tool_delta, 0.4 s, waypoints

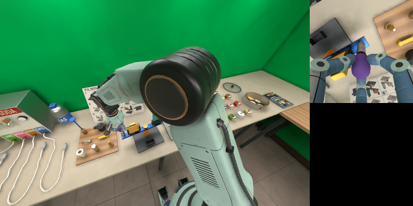R -201 532 314, 1 100 2, -81 -1 58, 23, tips 0 -19 145, 16 9 146, -18 11 146. Base. Head -19 46. Camera 1520, 0 72 70, 100 0 0

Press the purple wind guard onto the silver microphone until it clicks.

R500500517499498500485t500522488i471485481m531482478
